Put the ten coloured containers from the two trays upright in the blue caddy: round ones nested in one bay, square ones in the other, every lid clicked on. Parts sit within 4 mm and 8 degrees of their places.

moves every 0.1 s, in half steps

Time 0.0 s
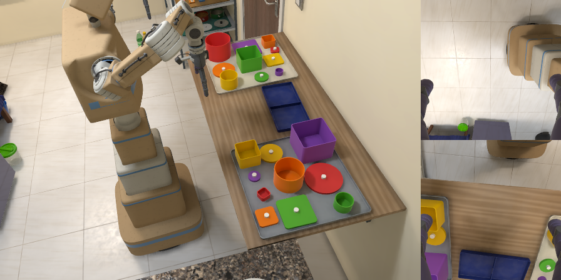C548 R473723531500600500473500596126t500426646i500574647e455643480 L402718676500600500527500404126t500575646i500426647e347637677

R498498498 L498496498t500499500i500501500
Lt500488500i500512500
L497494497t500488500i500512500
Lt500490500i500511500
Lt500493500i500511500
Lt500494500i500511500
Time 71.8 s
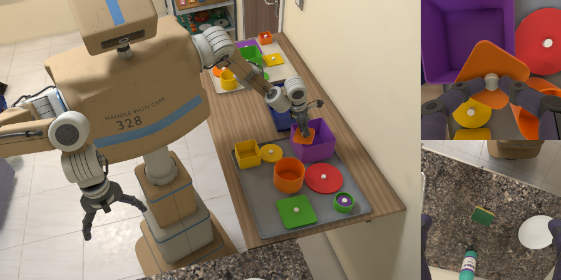C548 R425692361500600500588500548126t500426646i500574647e372618363 L569757488522598504524499403013t500516645i500487645e517716528

L522494605505466497500e464506514
L521496607504466499500e472506508
L521498609502468498500
L523502610502470500500e488508491
L523504610502472502500e496512481
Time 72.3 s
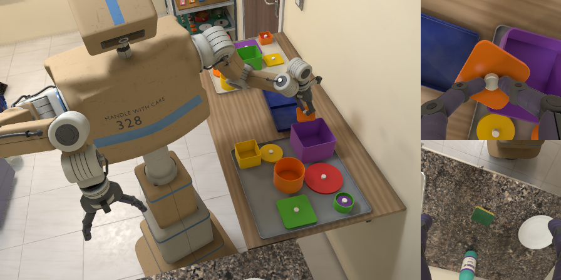C548 R425692361500600500588500548126t500426646i500574647e372618363 L576756517520597511552499414012t500516645i500487645e510718529

L523508608502474502500
L527512609499476504500
L529516607497480505500
L528524603494484509500
L527538590493486511500
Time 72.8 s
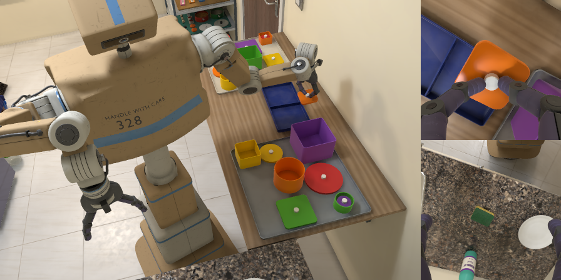C548 R425692361500600500588500548126t500426646i500574647e372618363 L583759543514598511567499426012t500516645i500487645e521718521

L524550575493490511500
L513552544494496507500
L504544519497498503500
L499524504
hold
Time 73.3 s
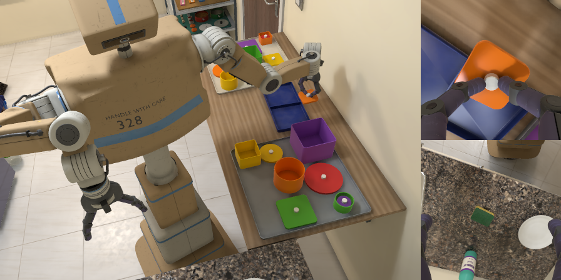C548 R425692361500600500588500548126t500426646i500574647e372618363 L588771557506600506572500431012t500516645i500487645e534712515

L496500499
hold
hold
B497501500
B490503500
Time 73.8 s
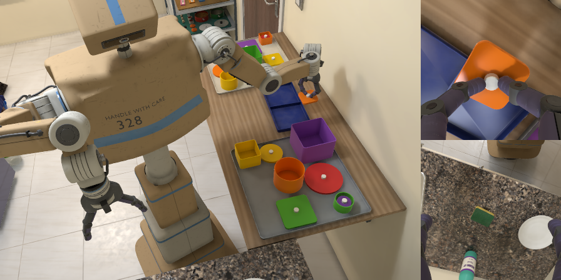C548 R425693361500600500588500548126t500426646i500574647e372618364 L588772557506600507572500431012t500516645i500487645e534712515

B482505500
B476507500
B469509500
B463511500
B456513500
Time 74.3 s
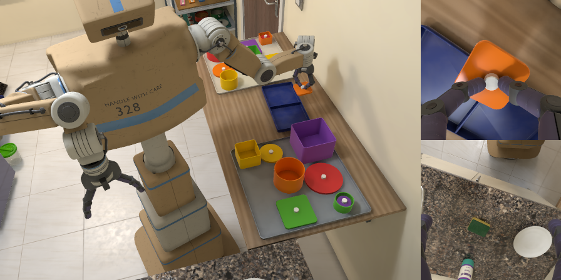C548 R421692379500600500588500548126t500426646i500574647e368617379 L584772574506600506572500431012t500516645i500487645e531712530

B451515500
B447516500
B442517500
B437518500
B435519500
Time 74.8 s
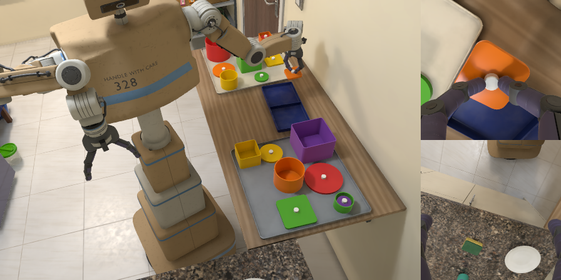C548 R414692410500600500588500548126t500426646i500574647e361618409 L577772606506600506572500431012t500516645i500487645e524712561

B433520500
B431521500
B431520500
B431520500
B433520500
